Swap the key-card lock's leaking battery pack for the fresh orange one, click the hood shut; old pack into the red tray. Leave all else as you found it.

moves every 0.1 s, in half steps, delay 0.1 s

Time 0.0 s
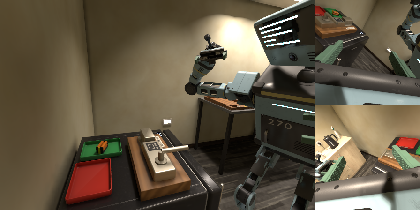C516 R560496426463527411411517542110e566541521 L610541352428518568562471573110e687599316

hold
B504500496
B514498487
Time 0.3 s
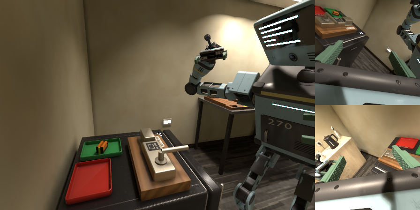C516 R560496426463527411411517542110e566541522 L610541352429518568562471573110e686599315

B527496473
B540494460
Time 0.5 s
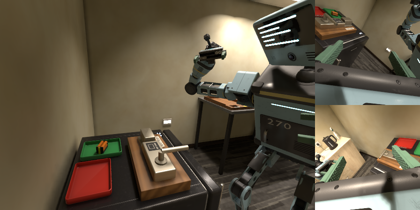C516 R556495428460526412412517545110e565541523 L603541352431518570565472571110e678599313

B550493450
B557491443
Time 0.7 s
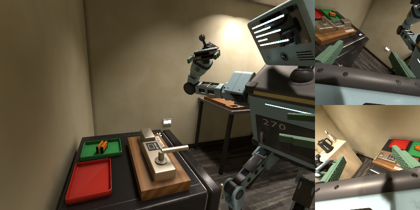C516 R546496431453527416416517552110e564541526 L589541352436518575570471566110e660599308

B561490440
B562490439
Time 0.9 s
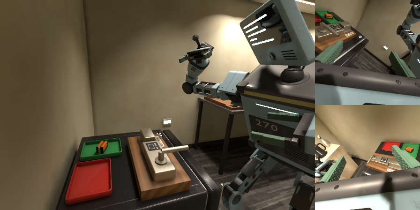C516 R539496435448527419420517557110e563541527 L575541354442518579574471561110e650599305

B560490440
B554491446
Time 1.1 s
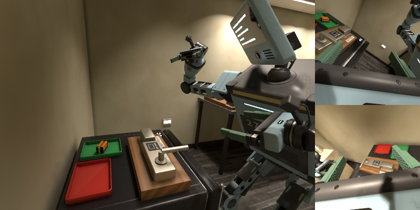C516 R528496442441527424425517564110e561541531 L557541357449518584579471554110e627599302

B545493455
B533495466
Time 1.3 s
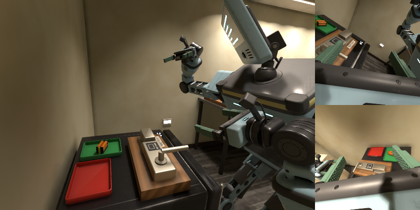C516 R519496448435527429431517570110e559541535 L541541361456518588583471547110e606599301

B520497479
B508499492
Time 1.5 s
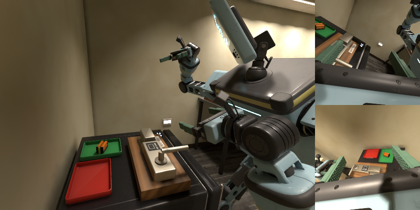C516 R514496452432527432434517573110e558541538 L532542365461518590585471543110e589599301

hold
hold
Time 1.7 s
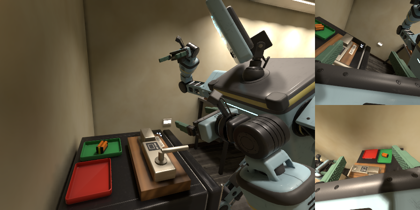C516 R514496453431527432434517573110e558541538 L532541365461518590586471543110e588599301

hold
hold
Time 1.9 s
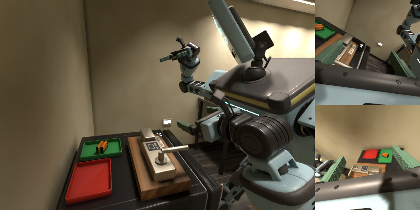C516 R515496452431527432434517573110e558541538 L533541365460518590586471543110e589599301

hold
hold
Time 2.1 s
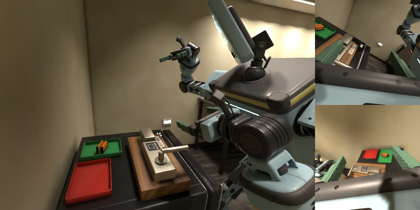C516 R514496452431527432434517573110e558541538 L532541365460518590586471543110e589599301

R496500500500502500500
R470502499494510500500 L497500503496500498500
R442506498487520499500 L495500507492502499500
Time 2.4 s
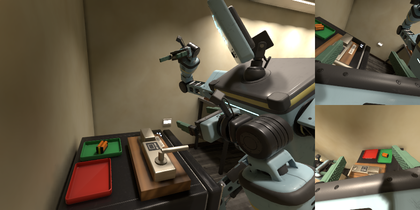C516 R514496452431527433435517574110e558541538 L532541365460518590586471543110e589599301

R419514502482524501500 L493500508489504500500
R409520506479526504500 L490502509486504498497
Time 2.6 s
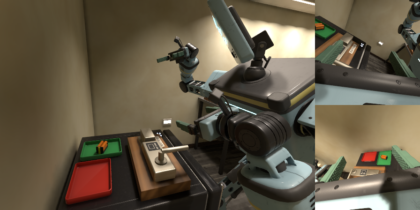C516 R506497452425523438442521578110e559540538 L532541366461521590586473543110e586597300

R404530508477524510500 L487502512482504497500
R406536509476520516500 L485502516480504496500
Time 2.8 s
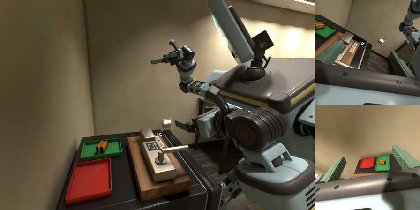C516 R499498453421519442447526581110e558542538 L531541366463525589586474543107e584595300

R411544507476516523500 L485502516479506498500
R420550500475512529500e474632448 L487500516479506498500
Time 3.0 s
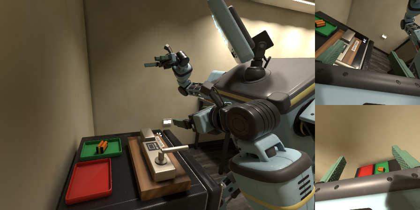C516 R488502453416509447451530582110e556549536 L529542368464532588587476544107e580591299

R435558489477510536500e484656427 L486500514479506498500
R452562480479508541500e503664408 L486502514479504498496
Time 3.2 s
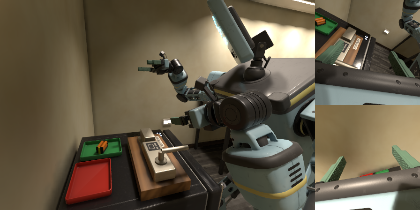C516 R478509453413492451451533581110e552571527 L527542370467541585588479543107e574585298

R467564474484504545500 L485504516479504498500
R479568472486498546500 L484506517480506496497
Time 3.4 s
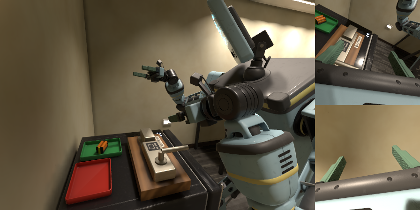C516 R473515451415475454448531579110e555587517 L526542372469548582588482544103e571581299

R489568474490488546500 L482508518480506496500
R498568478495480543500 L479510520479506498500
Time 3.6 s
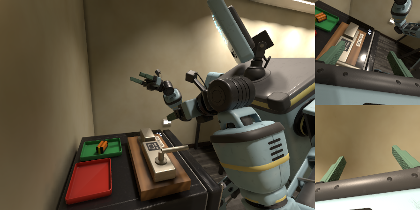C516 R472521448419463454443527578110e558593512 L524542373471553580589483543102e569579299

R509568482502470538500 L478514523479506498500
R518570483510462534500 L475518524479504498495
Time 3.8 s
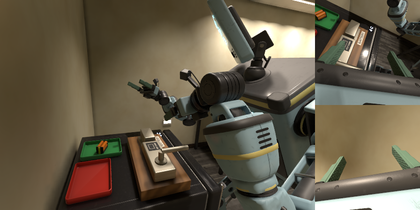C516 R471528446430449450434519573110e563598510 L522544375474559576590486542102e565575300

R524572488516456530500 L473520528479504498500
R530572490520452525500 L471522529479506498497
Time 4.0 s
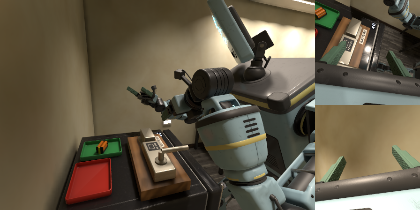C516 R474538444448443437421505561110e564590520 L519546379476566571590489541097e561570304

R535570493528452520500 L468526530480506496500
R539570494535452514500 L466530531480504496497
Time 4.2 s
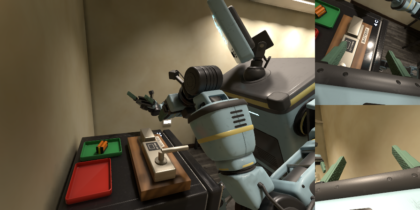C516 R477546443465445424411493546110e561582525 L516549382478572566591491540094e558567307

R539568494541454510500 L467532534481504499500
R539566494547458506500 L466534536481504499497
